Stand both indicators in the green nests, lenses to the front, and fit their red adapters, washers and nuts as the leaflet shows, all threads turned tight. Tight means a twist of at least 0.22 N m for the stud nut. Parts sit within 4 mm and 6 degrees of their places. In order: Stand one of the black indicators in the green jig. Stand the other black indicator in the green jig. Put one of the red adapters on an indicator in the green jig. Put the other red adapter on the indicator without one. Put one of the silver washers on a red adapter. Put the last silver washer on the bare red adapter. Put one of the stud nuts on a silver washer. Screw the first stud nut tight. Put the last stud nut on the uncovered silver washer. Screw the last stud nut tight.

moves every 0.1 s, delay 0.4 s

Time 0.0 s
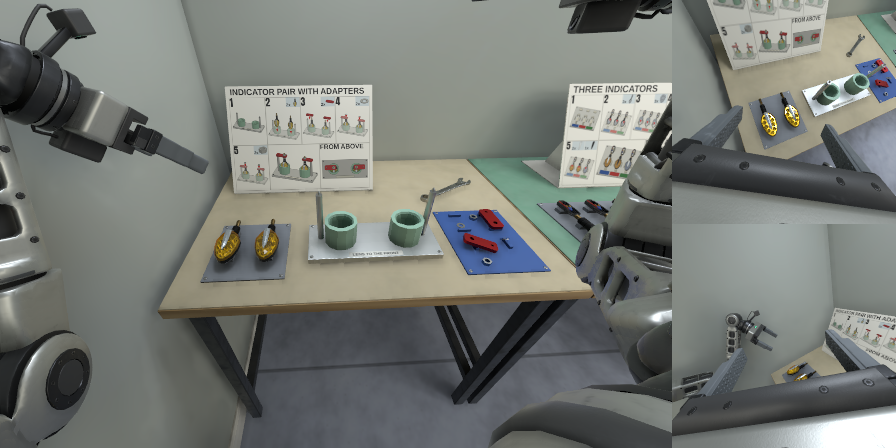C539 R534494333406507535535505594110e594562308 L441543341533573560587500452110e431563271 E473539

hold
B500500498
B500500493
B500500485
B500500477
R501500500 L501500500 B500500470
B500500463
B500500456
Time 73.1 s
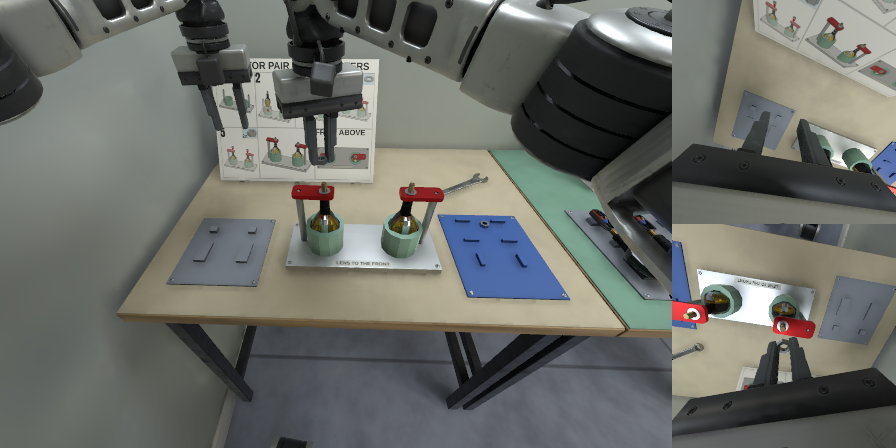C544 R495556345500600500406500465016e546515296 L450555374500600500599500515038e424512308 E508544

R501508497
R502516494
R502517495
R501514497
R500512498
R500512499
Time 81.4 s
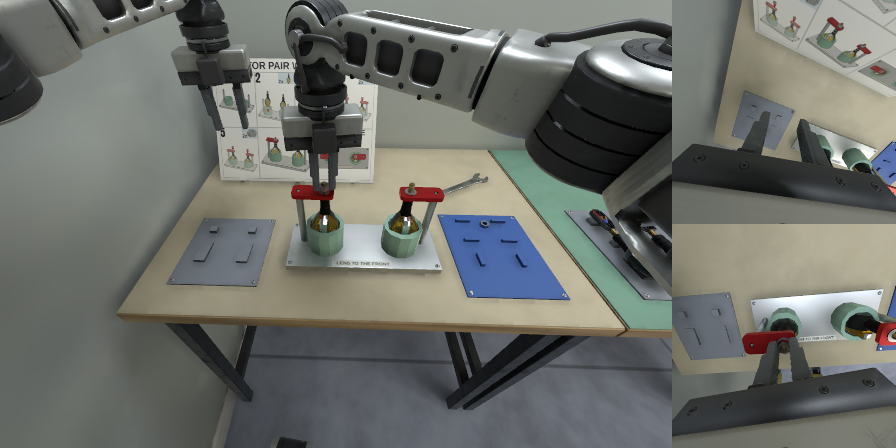C544 R496568343500600500600500502016e551519297 L450555374500600500599500515038e424512308 E508544

R500500500499554500500
R500499499500555500500
R500499499500555500500
R500500500500555500500
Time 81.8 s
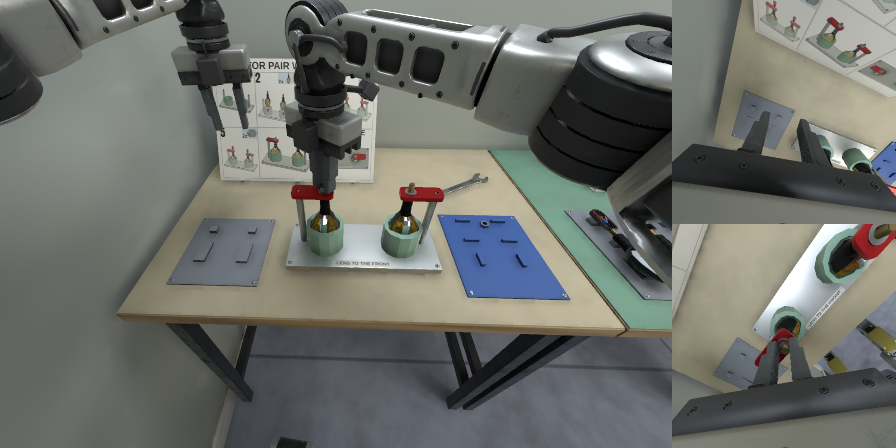C544 R496568343500600500568500427016e551518297 L450555374500600500599500515038e424512308 E508544

R500500500499543500510
R500500500500520500509
R500500500500505500500
R500500500
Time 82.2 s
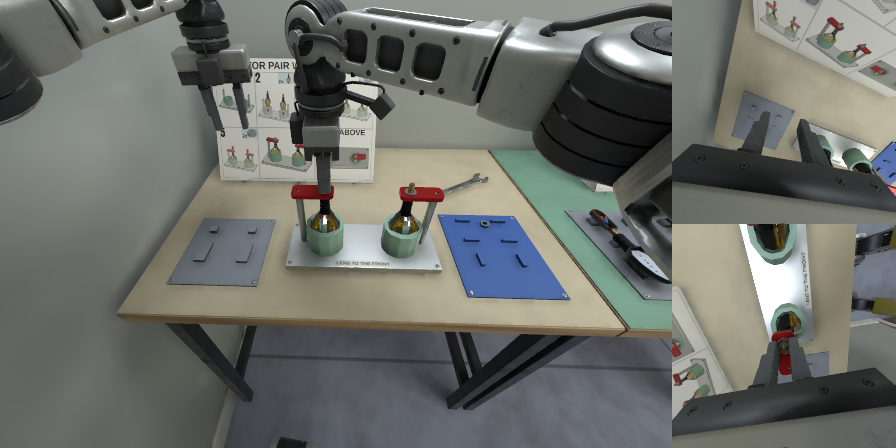C544 R496568343500600500492500400016e551517297 L450555374500600500599500515038e424512308 E508544

R500500499500487500500
R500500499500466500500
R500500500500452500500
R500500501500448500500
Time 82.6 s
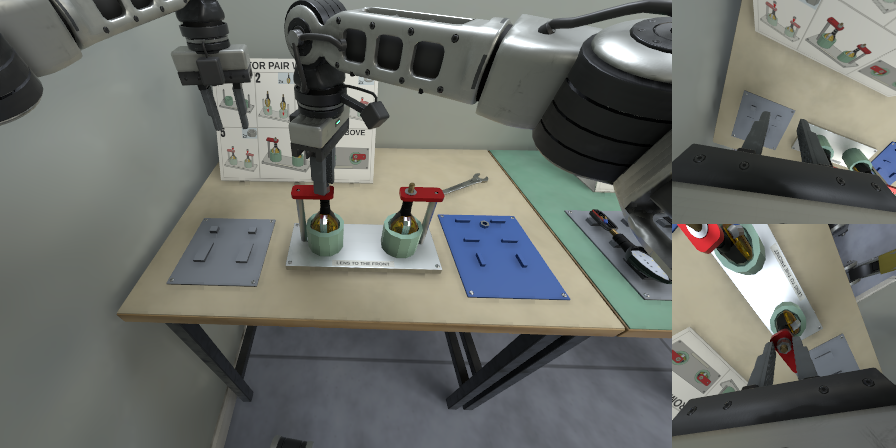C544 R496568343500600500463500407025e551517297 L450555374500600500599500515038e424512308 E508544

R500500500500447500500
R500500500500447500500
R500500500500447500500
R500500500500447500500
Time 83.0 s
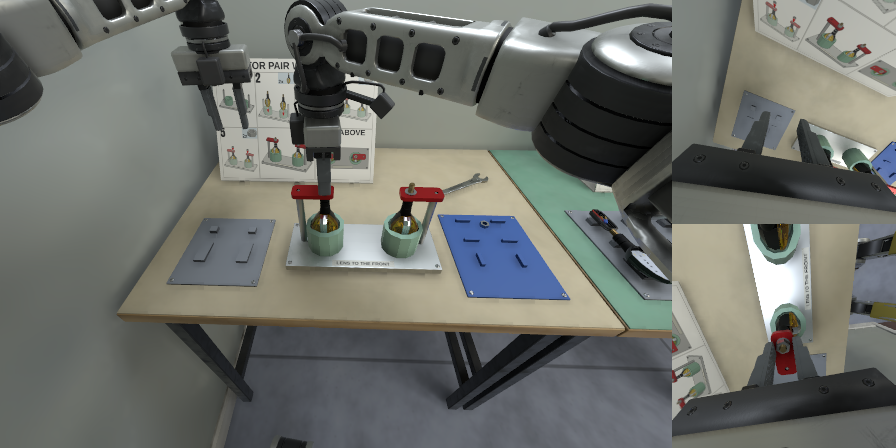C544 R496568343500600500507500400025e551517297 L450555374500600500599500515038e424512308 E508544

R500500500500447500500
R500500500500447500500
R500500500500447500500
R500500500500447500500
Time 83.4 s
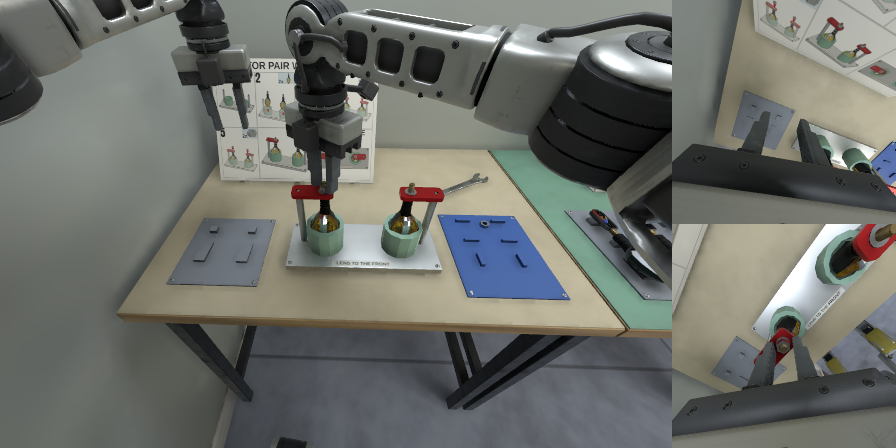C544 R496568343500600500583500444025e551518297 L450555374500600500599500515038e424512308 E508544

R500500500500447500500
R500500500500447500500
R500500500500446500500
R500500500500447500500
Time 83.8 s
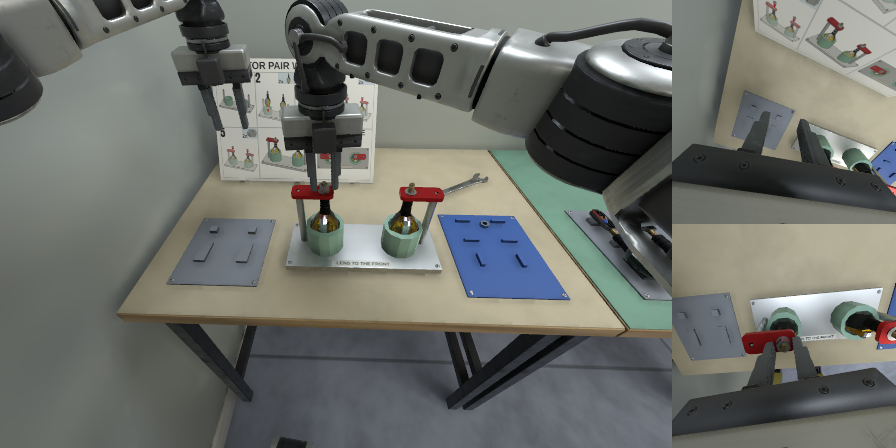C544 R496568343500600500598500521025e551519297 L450555374500600500599500515038e424512308 E508544

R500500500500447500500
R500500500500447500500
R500500500500447500500
R500500500500447500500
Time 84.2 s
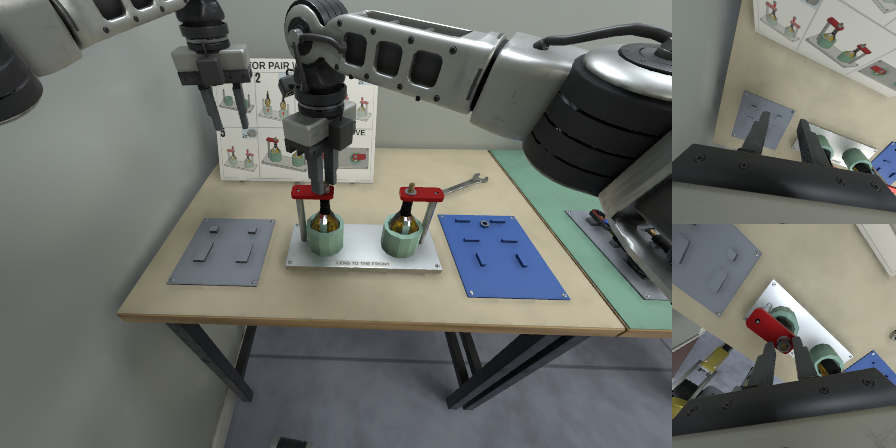C544 R496568343500600500552500586025e551520297 L450555374500600500599500515038e424512308 E508544

R500501500500455500500
R500501500500469500500
R500501500500483500500
R500501500500493500500
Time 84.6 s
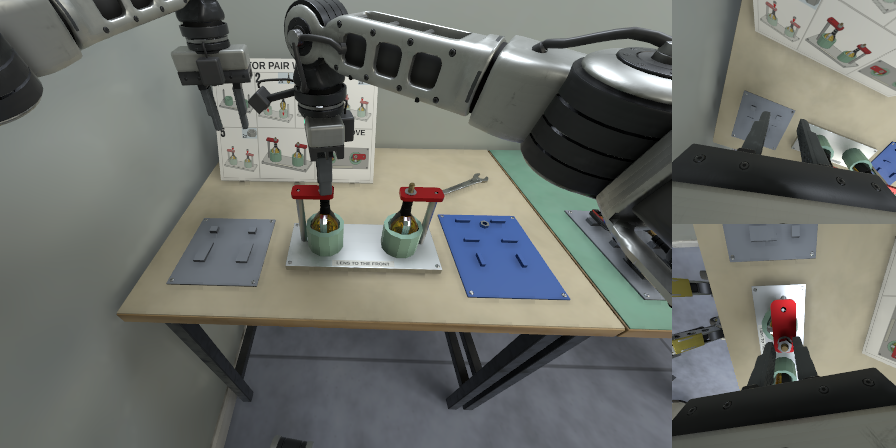C544 R496568343500600500474500597025e551520297 L450555374500600500599500515038e424512308 E508544

hold
hold
R500500500500501500475
hold
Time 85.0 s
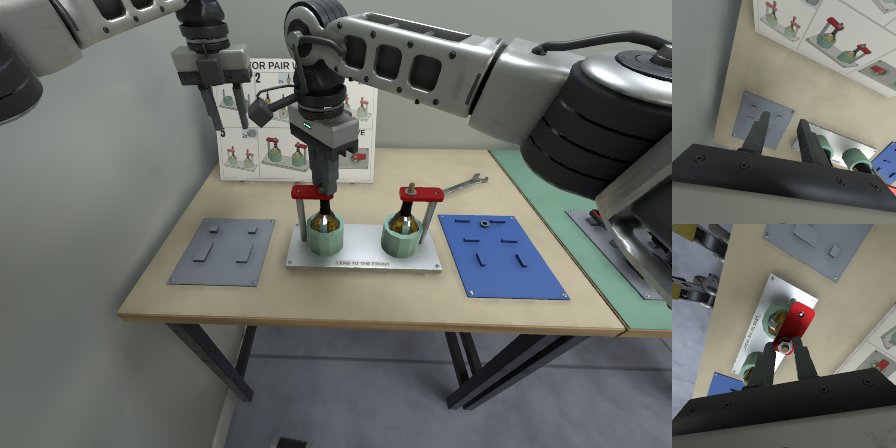C544 R496568343500600500437500578025e551521297 L450555374500600500599500515038e424512308 E508544

hold
hold
R500500500500503500500
R500500500500523500500
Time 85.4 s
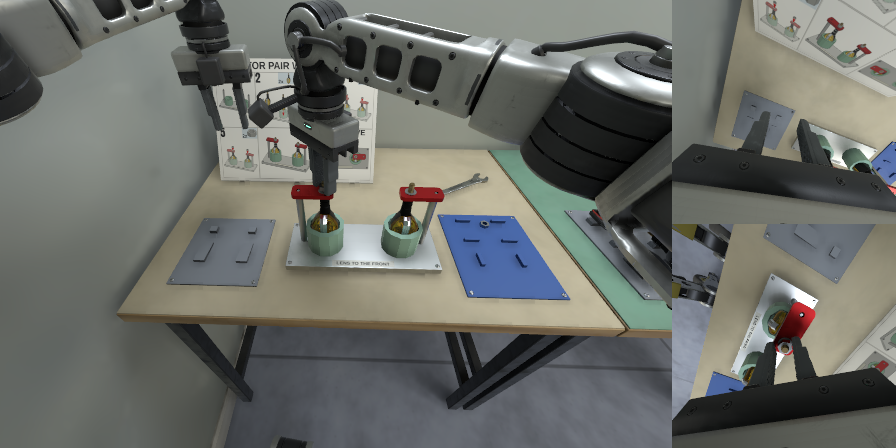C544 R496568343500600500437500578016e551521298 L450555374500600500599500515038e424512308 E508544

R500500500500544500500
R500500500500553500500
R500500500500555500500
R500500500500555500500
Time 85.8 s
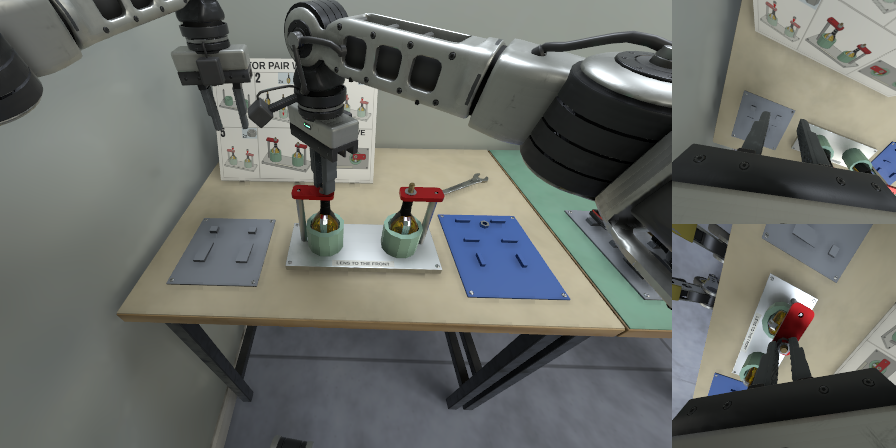C544 R496568343500600500443500582016e551521298 L450555374500600500599500515038e424512308 E508544

R500500500500555500500
R500500500500555500500
R500500500500555500500
R500500500500554500500
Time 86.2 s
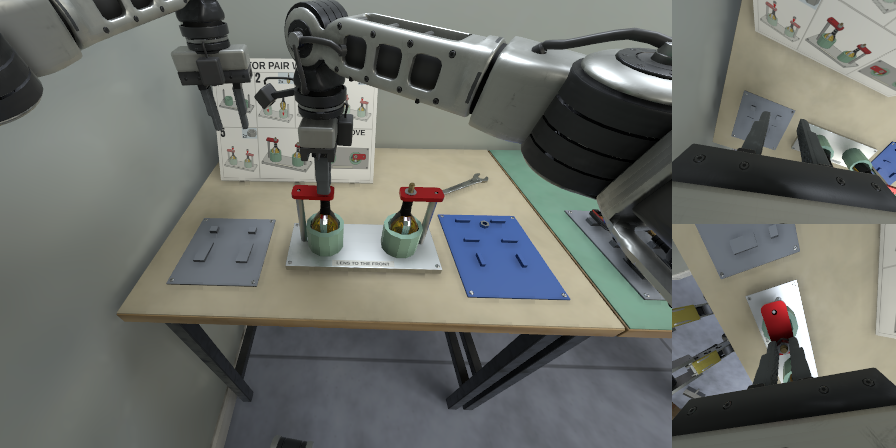C544 R496568343500600500519500598016e551520297 L450555374500600500599500515038e424512308 E508544

R500500500500554500500
R500500500500555500500
R500500500500555500500
R500500500500555500500
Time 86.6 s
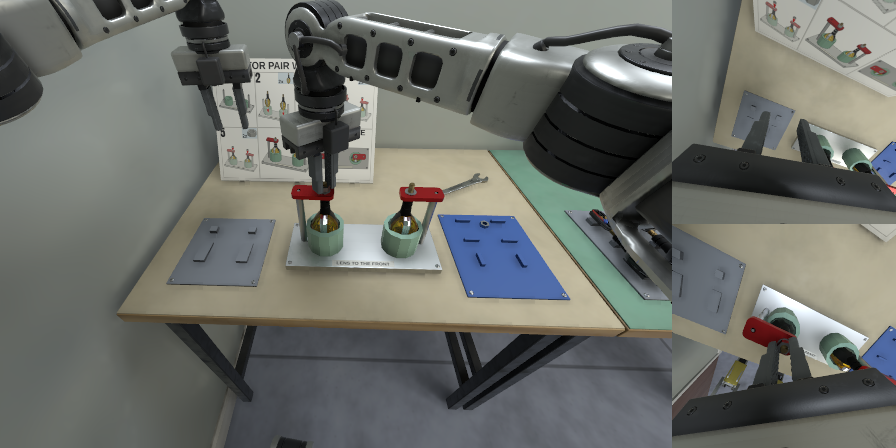C544 R496568343500600500586500552016e551520297 L450555374500600500599500515038e424512308 E508544

R500499500499555500500
R500499499499555500500
R500500499500555500500
R500500499500555500500
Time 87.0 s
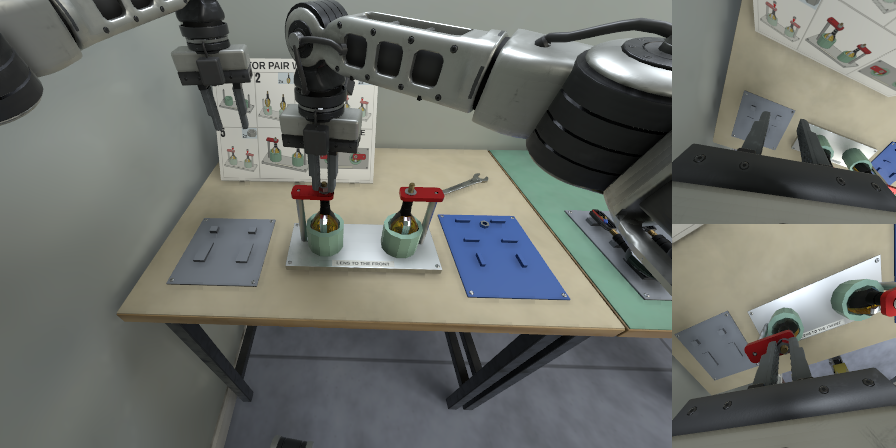C544 R496568343500600500596500471016e551519297 L450555374500600500599500515038e424512308 E508544

R500500500500555500500
R500500500499555500500
R500499500499551500510
R500499500500532500509
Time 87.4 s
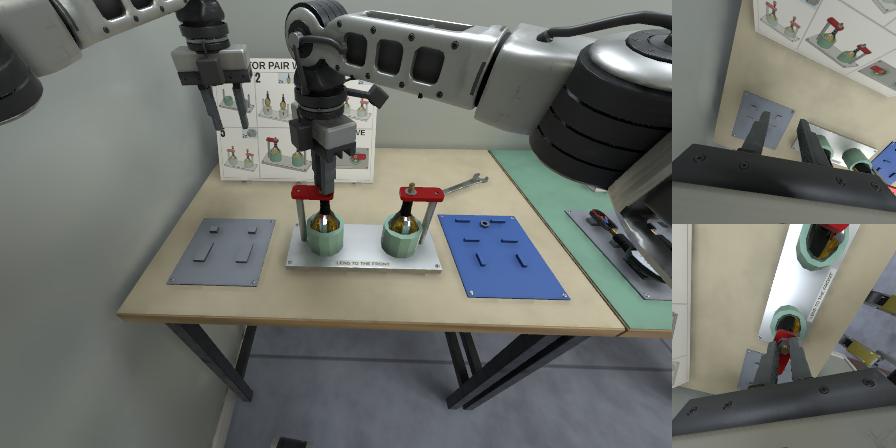C544 R496568343500600500552500415016e551518297 L450555374500600500599500515038e424512308 E508544

hold
hold
R500500500500496500500
R500500499500477500500
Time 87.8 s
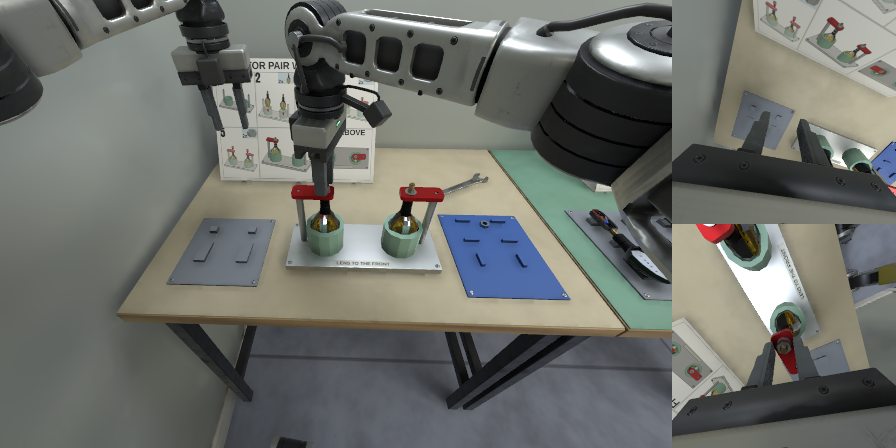C544 R496568343500600500468500405026e551517297 L450555374500600500599500515038e424512308 E508544

R500501499500456500500
R500501500500447500500
R500500501500445500500
R500499500500445500500
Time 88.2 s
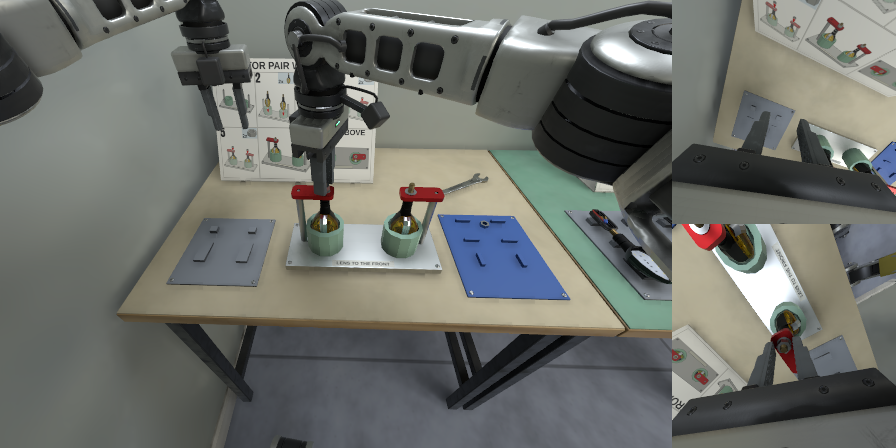C544 R496568343500600500471500404025e551517297 L450555374500600500599500515038e424512308 E508544

R500500500500445500500
R500500500500445500500
R500500500500445500500
R500500500500445500500
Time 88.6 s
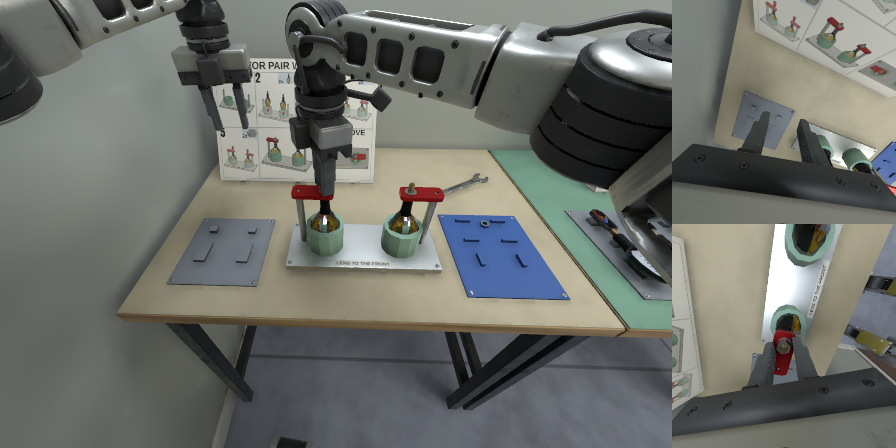C544 R496568343500600500548500412025e551518297 L450555374500600500599500515038e424512308 E508544

R500500500500445500500
R500500500500445500500
R500500500500445500500
R500500500500445500500
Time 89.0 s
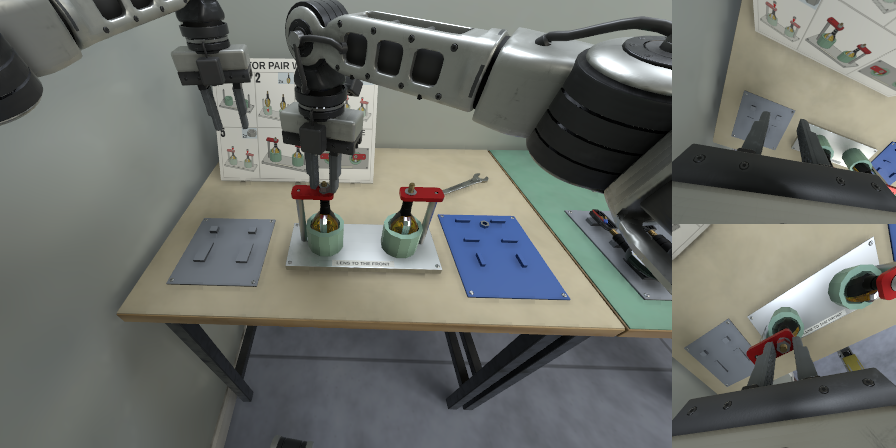C544 R496568343500600500594500467025e551519297 L450555374500600500599500515038e424512308 E508544

R500500500500445500500
R500500500500445500500
R500500500500445500500
R500500500500446500500
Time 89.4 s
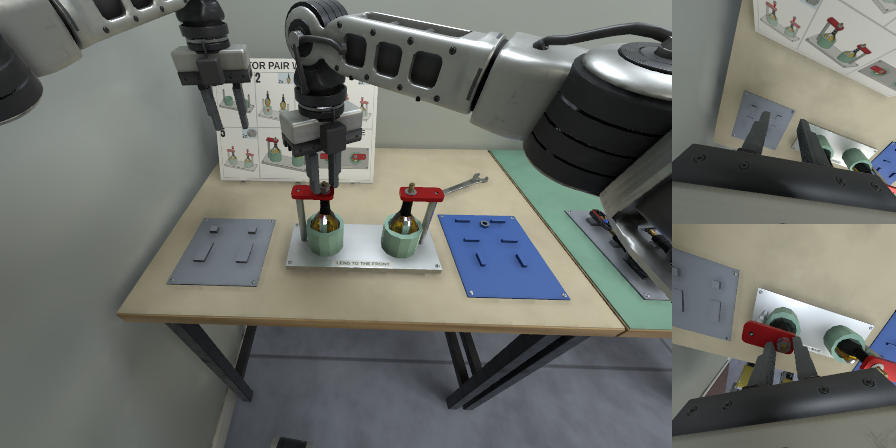C544 R496568343500600500582500557025e551520297 L450555374500600500599500515038e424512308 E508544

R500500500500446500500
R500500500500445500500
R500500500500449500500
R500500500500468500500
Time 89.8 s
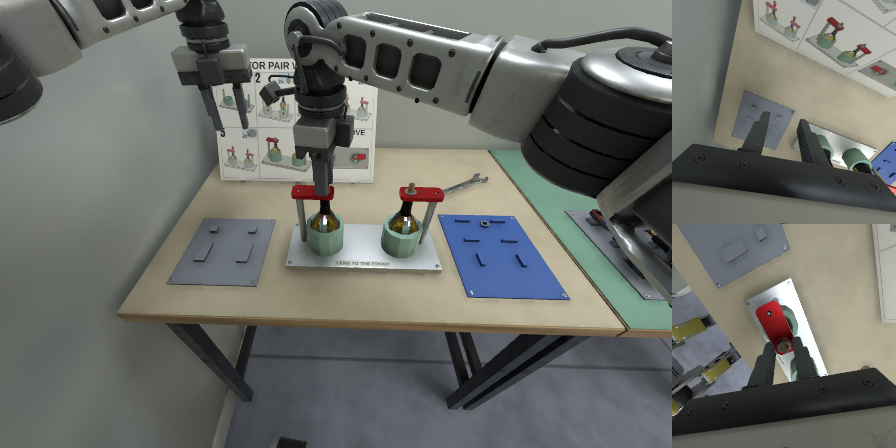C544 R496568343500600500523500597025e551520297 L450555374500600500599500515038e424512308 E508544

hold
hold
hold
R500500500500500500475
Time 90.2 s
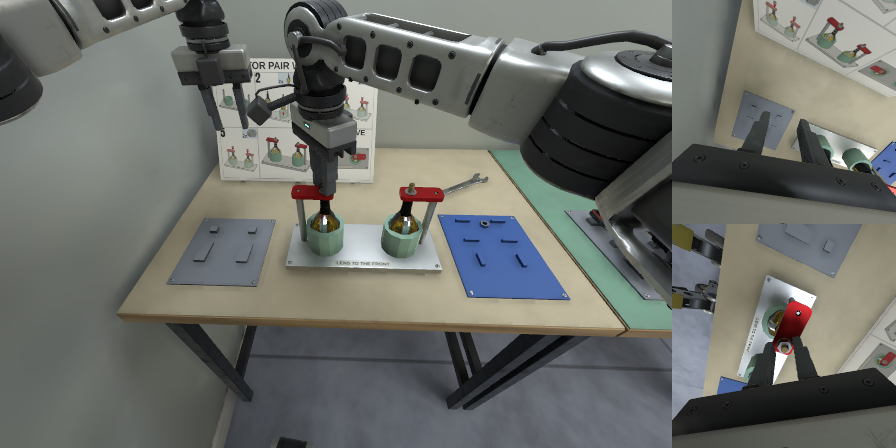C544 R496568343501600500440500580025e551521297 L450555374500600500599500515038e424512308 E508544

hold
hold
hold
R500500500500513500500
R500500500500535500500
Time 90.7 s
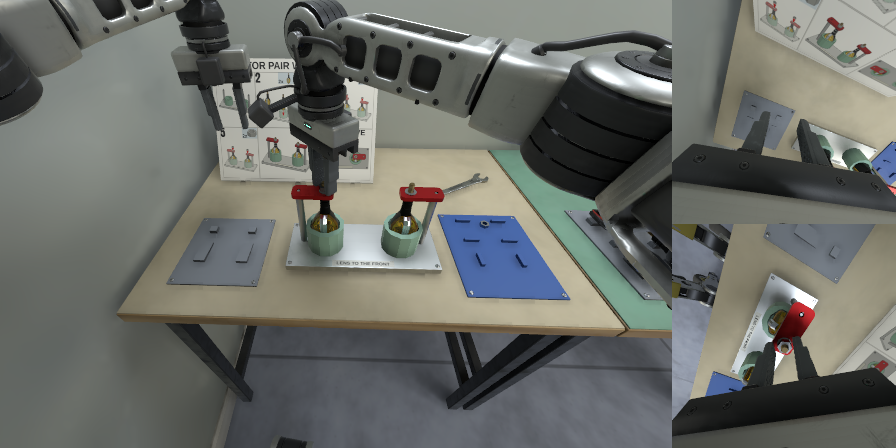C544 R496568343501600500437500578017e551521297 L450555374500600500599500515038e424512308 E508544

R500500500500549500500
R500500500500554501500
R500500500500555501500
R500500500500555500500
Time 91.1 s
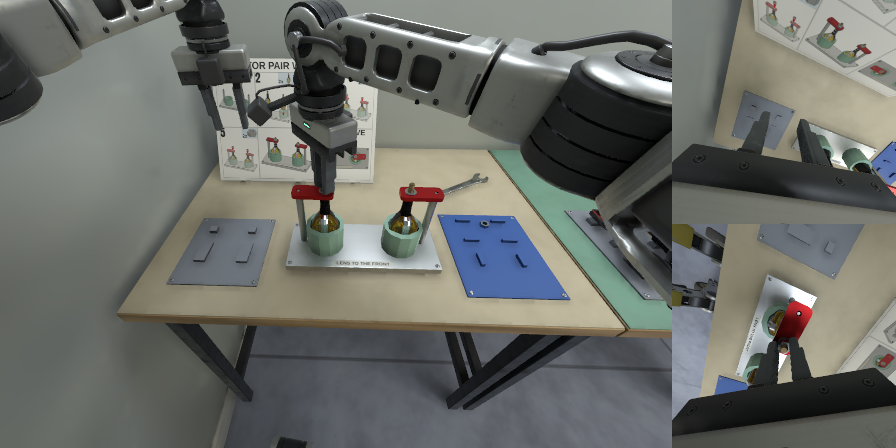C544 R496568343501600500450500587016e551521298 L450555374500600500599500515038e424512308 E508544

R499500500500555500500
R499500500500555500500
R500500500500555500500
R500500500500555500500
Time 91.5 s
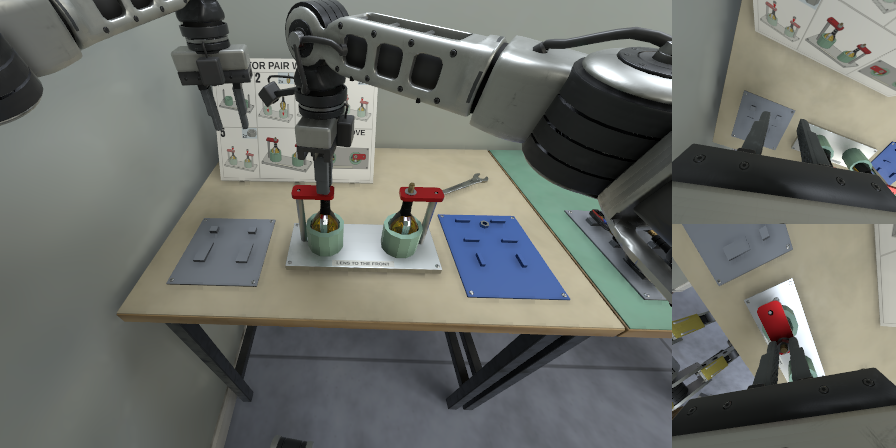C544 R496568343500600500529500596016e551520297 L450555374500600500599500515038e424512308 E508544

R500500500500555500500
R500500500500555500500
R500500500500555500500
R500500500500555500500
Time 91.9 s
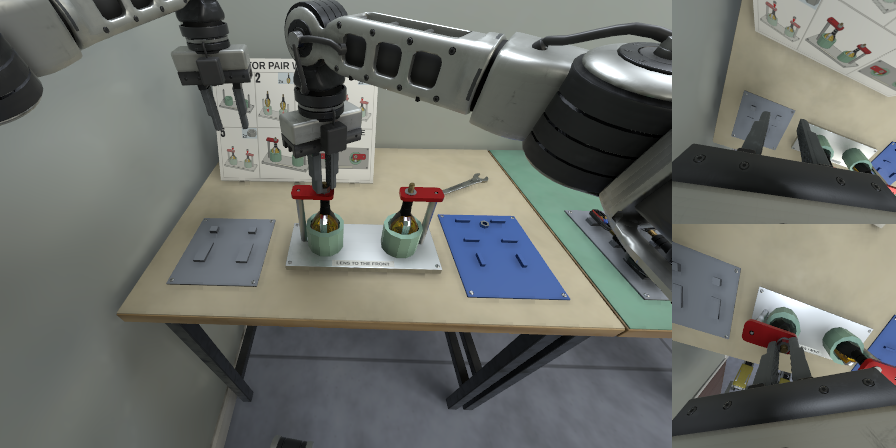C544 R496568343500600500591500542016e551520297 L450555374500600500599500515038e424512308 E508544

R500500500500554500500
R500500500500554500500
R500500500500555500500
R500500500500555500500
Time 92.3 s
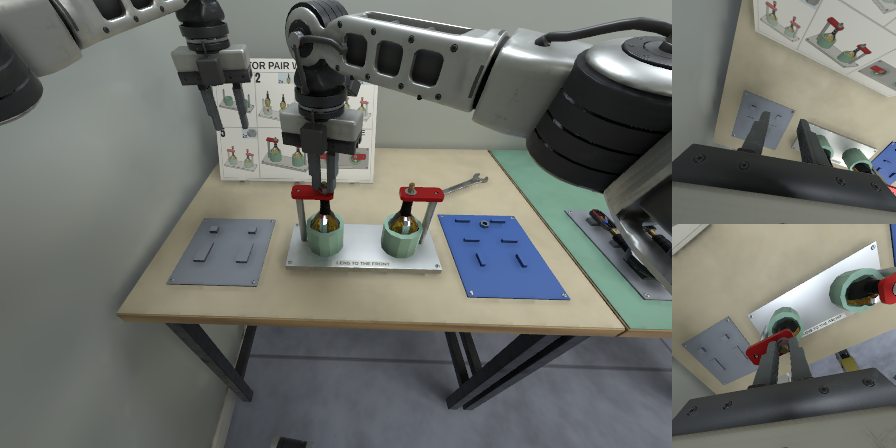C544 R496568343500600500592500461016e551519297 L450555374500600500599500515038e424512308 E508544

R500500500499555500500
R500500500499555500500
R500499499500543500510
R500499499500520500509
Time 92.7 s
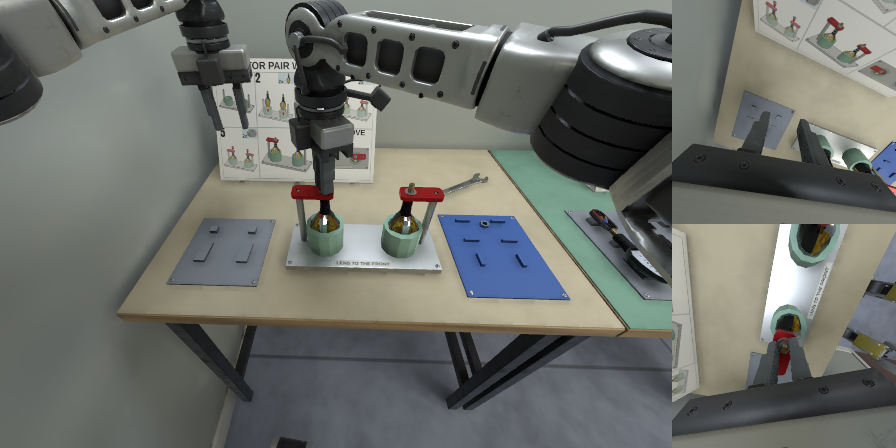C544 R496568343500600500533501406016e552518297 L450555374500600500599500515038e424512308 E508544

hold
hold
R500501500500488500500
R500501500500467500500
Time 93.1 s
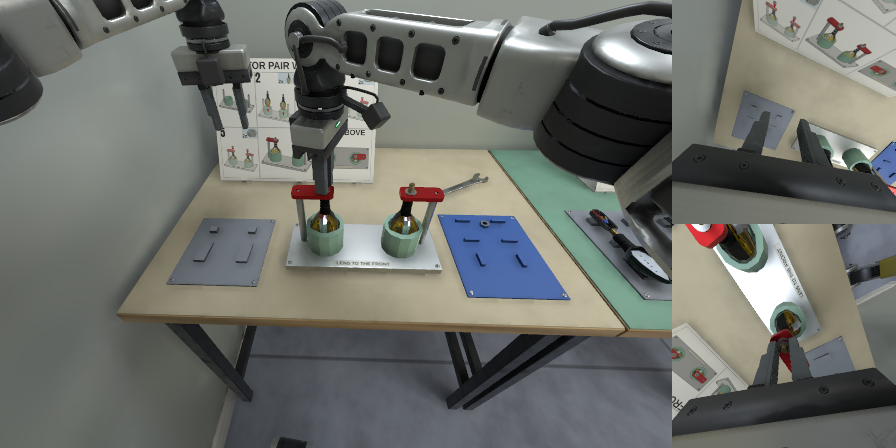C544 R496568343500600501468501405016e551517297 L450555374500600500599500515038e424512308 E508544

R500500500500452500500
R500500500500447500500
R500500500500447500500
R500500500500447500500
